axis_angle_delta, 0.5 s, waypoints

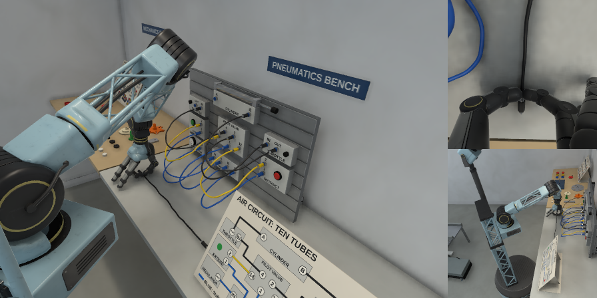R 721 188 6, -3 2 -100, -86 51 4, 0, tips 0 -13 159, 30 122 159, 0 9 161, -30 122 160. Base. Camera -202 -471 769, 84 25 -49, 31 -95 5

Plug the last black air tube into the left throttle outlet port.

position: 0.0 0.0 1.7; rotation: -0.65 0.74 -0.15 0.1; thumb: 0.0 1.8 -1.3; index: 0.0 -1.5 1.1; middle: 0.0 -2.7 -2.0; ring: 0.0 -1.5 1.1
base: 0.0 0.0 0.0
